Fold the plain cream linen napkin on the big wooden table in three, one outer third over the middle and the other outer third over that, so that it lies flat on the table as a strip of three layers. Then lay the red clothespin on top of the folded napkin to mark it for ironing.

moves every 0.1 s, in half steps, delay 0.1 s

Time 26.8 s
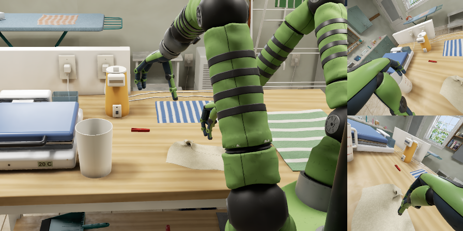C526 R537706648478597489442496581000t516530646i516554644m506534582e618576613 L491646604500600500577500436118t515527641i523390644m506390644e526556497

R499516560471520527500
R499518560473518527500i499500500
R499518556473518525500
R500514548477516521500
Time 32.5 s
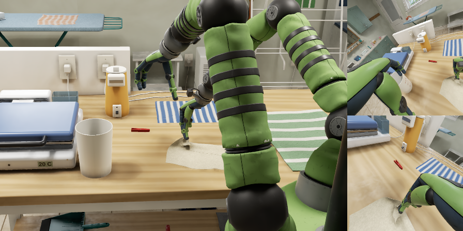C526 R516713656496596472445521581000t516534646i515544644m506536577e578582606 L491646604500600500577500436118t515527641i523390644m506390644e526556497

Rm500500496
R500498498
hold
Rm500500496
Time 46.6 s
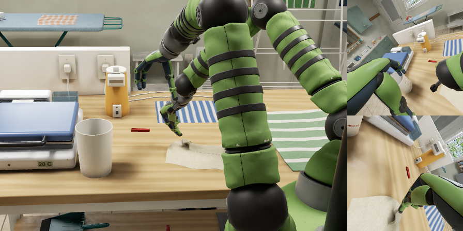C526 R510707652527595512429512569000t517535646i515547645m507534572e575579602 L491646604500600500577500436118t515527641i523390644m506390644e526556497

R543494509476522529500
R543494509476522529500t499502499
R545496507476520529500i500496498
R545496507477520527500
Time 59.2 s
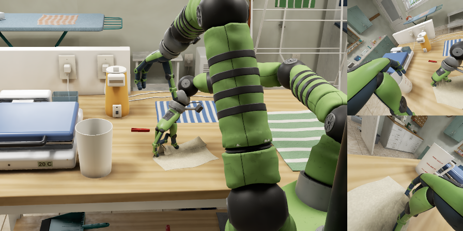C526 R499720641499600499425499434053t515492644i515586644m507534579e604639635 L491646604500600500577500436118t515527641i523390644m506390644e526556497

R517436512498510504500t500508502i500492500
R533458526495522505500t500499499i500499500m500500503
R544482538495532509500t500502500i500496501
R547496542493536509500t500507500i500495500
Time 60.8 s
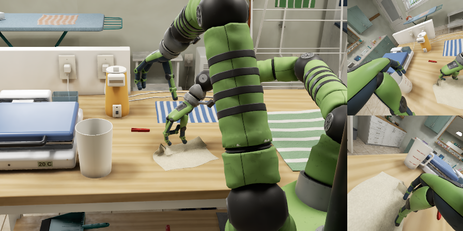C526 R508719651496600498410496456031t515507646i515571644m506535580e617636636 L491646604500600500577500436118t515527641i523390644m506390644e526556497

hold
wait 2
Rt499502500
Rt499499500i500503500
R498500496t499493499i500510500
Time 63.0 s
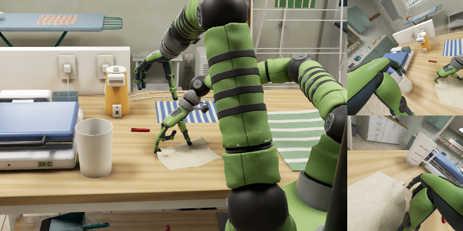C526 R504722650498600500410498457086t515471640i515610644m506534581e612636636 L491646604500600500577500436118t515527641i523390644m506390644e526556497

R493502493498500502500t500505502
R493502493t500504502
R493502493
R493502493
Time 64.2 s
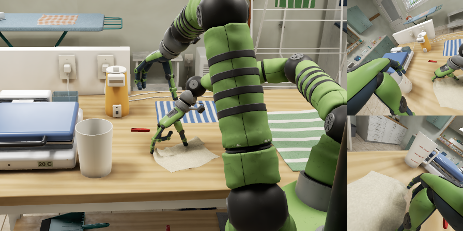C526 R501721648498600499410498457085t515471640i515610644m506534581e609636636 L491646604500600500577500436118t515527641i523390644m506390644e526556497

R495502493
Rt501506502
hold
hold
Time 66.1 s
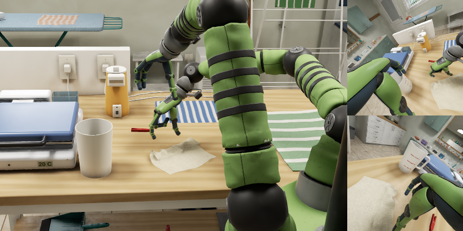C526 R498707650497600498410497457056t515490643i515587644m506534581e608629635 L491646604500600500577500436118t515527641i523390644m506390644e526556497

Rt500504500
Rt500501501i500498500
Rt500504501i500494499m500500498
R508502501500494500500t500502500i499500500m500499500
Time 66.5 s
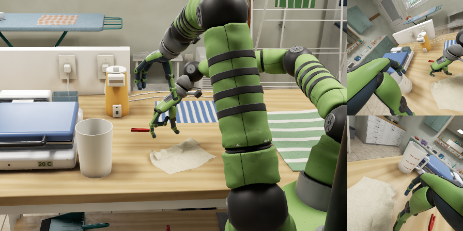C526 R498707650497600498410497457051t515493644i515585644m506534581e608629635 L491646604500600500577500436118t515527641i523390644m506390644e526556497

R522508505502486500500t500502500i500502500
R537516510502478498500m500500501
R550524516502470498500
R554528519500468498500
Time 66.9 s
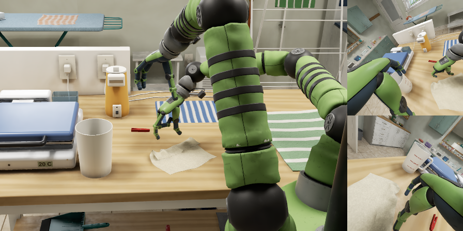C526 R503710652498600499416498446050t515495644i515587644m506533581e610633636 L491646604500600500577500436118t515527641i523390644m506390644e526556497

R548530516500470498500
R535532508500478498500e502538502
R522538503
R513534493
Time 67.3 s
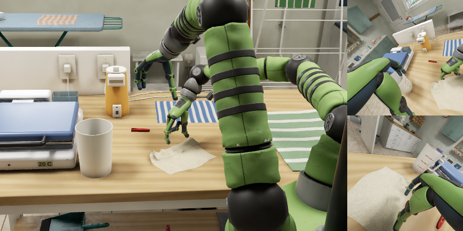C526 R511718655499600499425498434050t515495644i515587644m506534581e611639636 L491646604500600500577500436118t515527641i523390644m506390644e526556497

R512520485502504500500
R515504478502510500500
R517496476500512500500
R515490480500510500500
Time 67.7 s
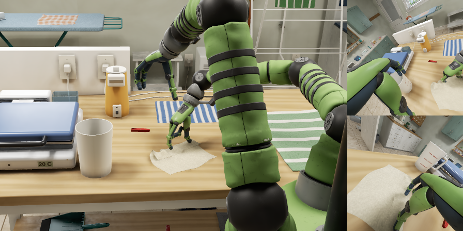C526 R513719652499600499422499438050t515495644i515587644m506534581e615638636 L491646604500600500577500436118t515527641i523390644m506390644e526556497

R508482487500506500500
R505474493500504500500
R503470492
R504474486
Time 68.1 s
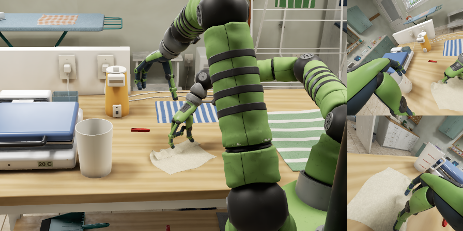C526 R514715650499600499420499440050t515495644i515587644m506534581e618635636 L491646604500600500577500436118t515527641i523390644m506390644e526556497

R506482470
R506492446
R511496427
R512504417
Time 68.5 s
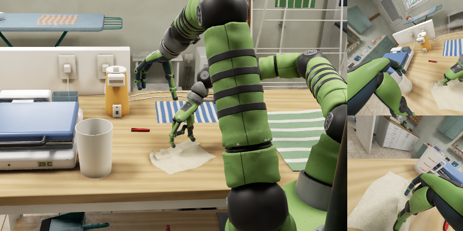C526 R515714643499600499420499440050t515495644i515587644m506534581e621631636 L491646604500600500577500436118t515527641i523390644m506390644e526556497

R512516419e518490498
R508528436e512504499
R505536460e500520502
R502530482
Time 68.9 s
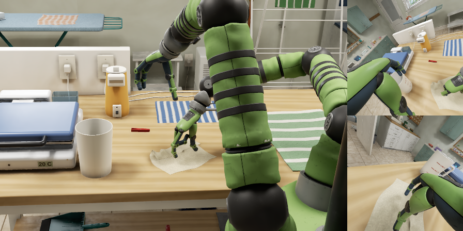C526 R517718631499600500420499440050t515495644i515587644m506534581e623630636 L491646604500600500577500436118t515527641i523390644m506390644e526556497

hold
R498504498
hold
hold
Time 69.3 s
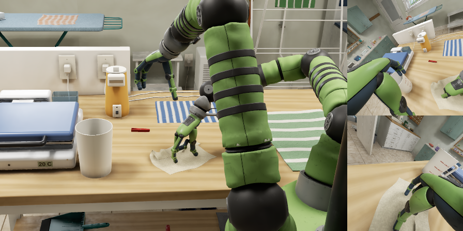C526 R516721631499600499420499440050t515495644i515587644m506534581e623631636 L491646604500600500577500436118t515527641i523390644m506390644e526556497

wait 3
R500502498502500498500
R500504498
R500504496502500498500
hold
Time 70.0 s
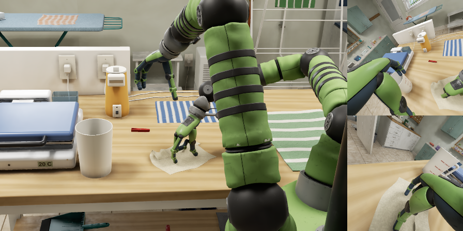C526 R516721631500600500420500440050t515495644i515587644m506534581e622631636 L491646604500600500577500436118t515527641i523390644m506390644e526556497

R500502498
Rt499500500
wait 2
R502502498500504500500t499500500
R502502500500510500500
R502502504500518500500
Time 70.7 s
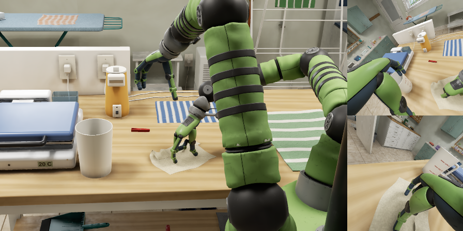C526 R516721631500600500419500442051t514494644i515587644m506534581e622630636 L491646604500600500577500436118t515527641i523390644m506390644e526556497

R501502506500526500500i499500501
R501502508500530500500
R501502508500534500500
R501504510502536500500t501500500
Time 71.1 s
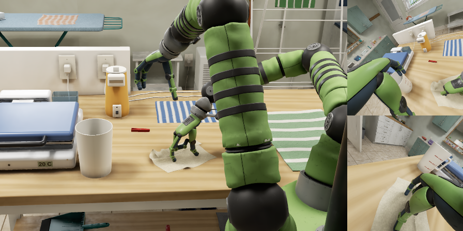C526 R516721633500600500410500456051t514495644i515587644m506534581e623625635 L491646604500600500577500436118t515527641i523390644m506390644e526556497

R501504510502538498500
R503502510502540498500
R503502510500540498500i499499500
R503502512500538498500
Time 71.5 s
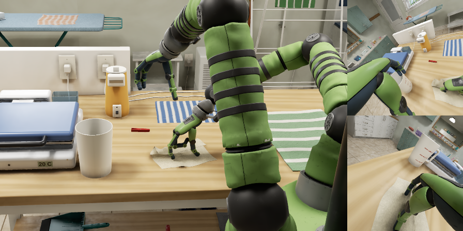C526 R516721635500600500402500479051t515495644i515587644m506534581e620614633 L491646604500600500577500436118t515527641i523390644m506390644e526556497

R501502510500534498500
R501502508500530498500
R503502506502526498500
R503502504502520498500
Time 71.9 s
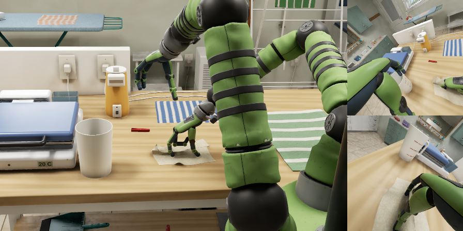C526 R516721637500600500400500497050t515495644i515586644m506534581e613603629 L491646604500600500577500436118t515527641i523390644m506390644e526556497

R504502502
Ri500500499
hold
hold
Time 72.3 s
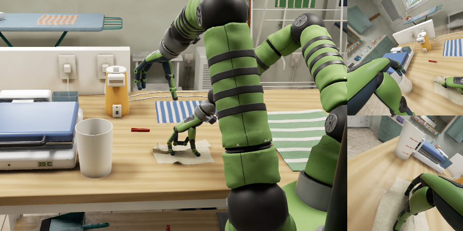C526 R516721637500600500400500502050t515495644i515587643m506534581e609599627 L491646604500600500577500436118t515527641i523390644m506390644e526556497

hold
R500502498500500500500
R501502494i501500501
R499502488i501501501
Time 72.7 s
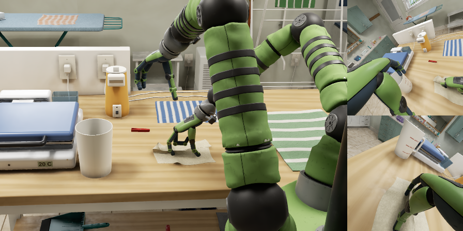C526 R516721637500600500400500502051t515494644i515586643m506534581e609599627 L491646604500600500577500436118t515527641i523390644m506390644e526556497

R498502480500498498500t500501500
R499502476t500501500
R499504474
R499504476500498498500
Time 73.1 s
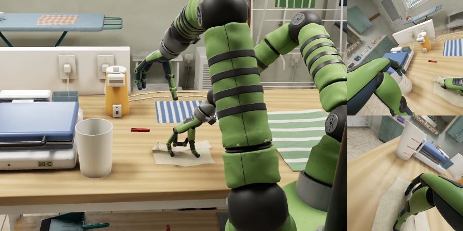C526 R516721634500600501400500502050t515496644i515587644m506534581e606596625 L491646604500600500577500436118t515527641i523390644m506390644e526556497

R499504476500496498500
R499502476
R499502474498496498500t500499500
R499502474
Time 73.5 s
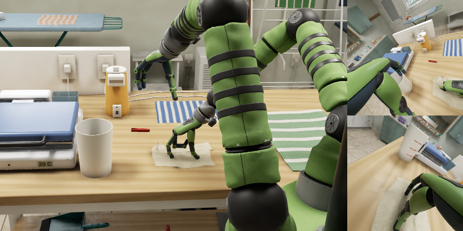C526 R515721631501600501400501500050t515495644i515587644m506534581e604594624 L491646604500600500577500436118t515527641i523390644m506390644e526556497

R499504478
hold
hold
hold
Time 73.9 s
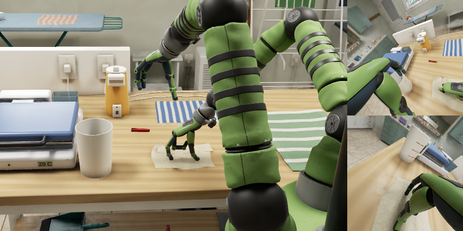C526 R515721629501600500400501499051t515494644i515587644m506534581e602593623 L491646604500600500577500436118t515527641i523390644m506390644e526556497

hold
R504478498i500500501
R505458509500498498500
R510454533500490500500e579536528
R516470554500482500500e595578544
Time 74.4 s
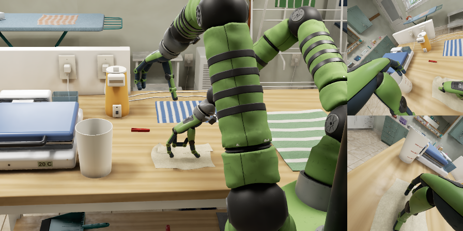C526 R516716631501600501400501498051t515495644i515587645m506534581e609594625 L491646604500600500577500436118t515527641i523390644m506390644e526556497

R520490571500478500500i500500499e597606550
R519506575500478500500e575614543
R516520564500482502500e549600532
R511534540500488502500
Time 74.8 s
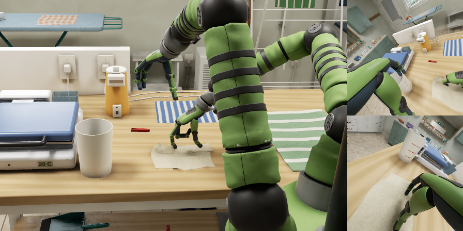C526 R519716644501600500401501484051t515495644i515587644m506534581e623612632 L491646604500600500577500436118t515527641i523390644m506390644e526556497

R504534515
R500522500
hold
hold
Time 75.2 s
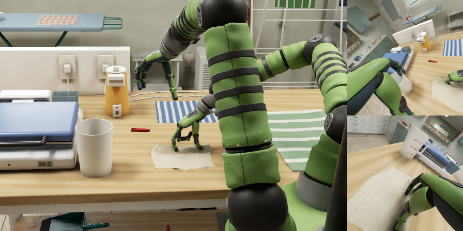C526 R520721647500600500402500482051t515494644i515587643m506534581e624618634 L491646604500600500577500436118t515527641i523390644m506390644e526556497

R500500496
R501500492500502498500
R501500488
R502500486500502498500i500500501
R502502484500502500500
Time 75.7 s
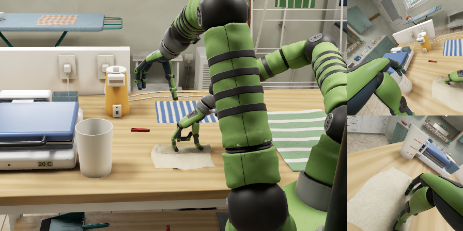C526 R520721646501600500401501483051t515494644i515587643m506534581e623616633 L491646604500600500577500436118t515527641i523390644m506390644e526556497

R502502484
R502502486500502500500
Ri501500500
hold
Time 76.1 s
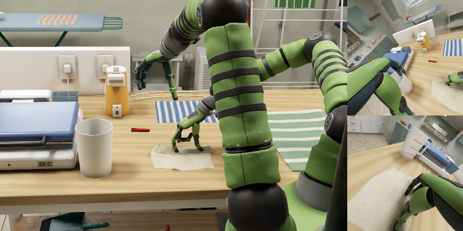C526 R520721644500600500401500484051t515494644i515587644m506534581e623615633 L491646604500600500577500436118t515527641i523390644m506390644e526556497

R500502496500500498500
hold
R500500496t500501500
R500488496500498498500
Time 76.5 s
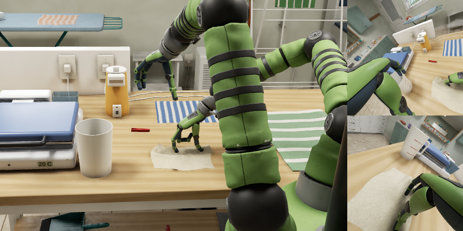C526 R520721644500600500401500484051t515494644i515587644m506534581e623615633 L491646604500600500577500436118t515527641i523390644m506390644e526556497

R500476500
R498476516500500498500
R499486528500504500500
R499504528t500499500
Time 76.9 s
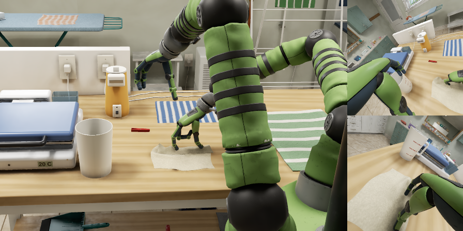C526 R520718647501600500401501484050t515495644i516587644m506534581e624614633 L491646604500600500577500436118t515527641i523390644m506390644e526556497

R500514516
R499514506
hold
R499502492
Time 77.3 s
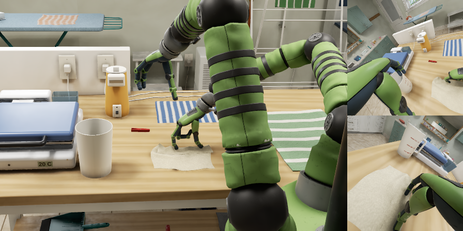C526 R520720649501600500401501485051t515494644i516587644m506534581e623617634 L491646604500600500577500436118t515527641i523390644m506390644e526556497

R500500486
R502498482500502500500
R502498482
R502498480
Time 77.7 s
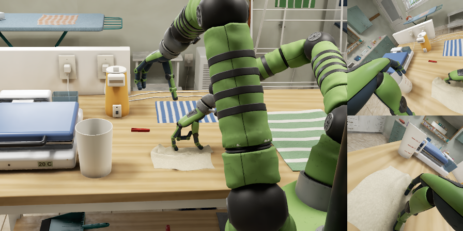C526 R520720646501600500401501486051t515494644i516587644m506534581e623615633 L491646604500600500577500436118t515527641i523390644m506390644e526556497

R500498480500502500500
R502498482
R502496482
hold
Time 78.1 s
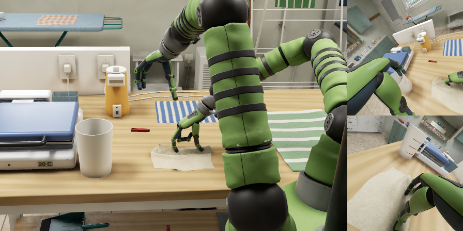C526 R520720644501600500401501487051t515494644i516587644m506534581e622613633 L491646604500600500577500436118t515527641i523390644m506390644e526556497

hold
hold
hold
R500470496t500505501i500495500
R501444492502502500500t500511502i500489500
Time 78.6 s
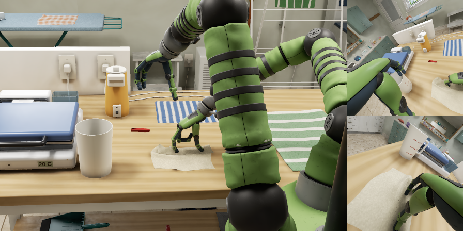C526 R520720643501600500401501487050t515495644i516586644m506534581e622612632 L491646604500600500577500436118t515527641i523390644m506390644e526556497

R509430477508502501500t500511502i500488500
R517440462516502500500t500511501i500488500
R517462460518502500500t500511501i500488500e477404459
R512480471518502500500t499511501i499488500e464420461
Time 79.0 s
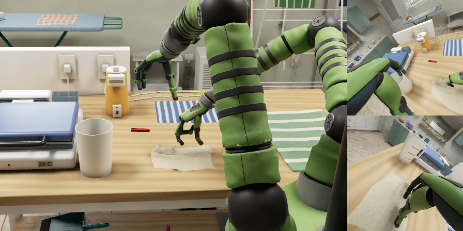C526 R522709639500600508401501488029t516508646i516570644m506535581e621595626 L491646604500600500577500436118t515527641i523390644m506390644e526556497

R507494477514500500500t499512501i499495500
R505502476514500500500t499510500i500495500
R505498476514500500500t499502500i500496499m500499499
R507494477514502502500t499501500i500497500m500498500
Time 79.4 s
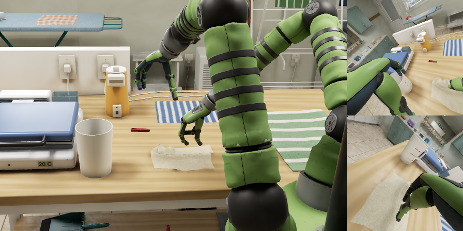C526 R523709636500599516401502489016t516517647i515562644m506535580e610583618 L491646604500600500577500436118t515527641i523390644m506390644e526556497

R507492477514502502500i500499500
R511492479516502502500t499505500i500497499m501499499
R510490483516502500500t499501500i500499500m500499501e420454428
R510490483516502500500t499504500e435466438
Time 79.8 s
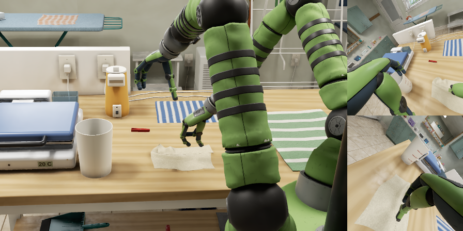C526 R524708633499597525401502490015t516517647i515560643m506535580e594571604 L491646604500600500577500436118t515527641i523390644m506390644e526556497

R510492481516502500500t499501500i500498500m500499500e446474447
R512494471520502500500t499503500i500496499m501499497e442476443
R517494458528504501500t499503500i500501500m501499500e428474425
R521492444536504502500i500499499m500499500
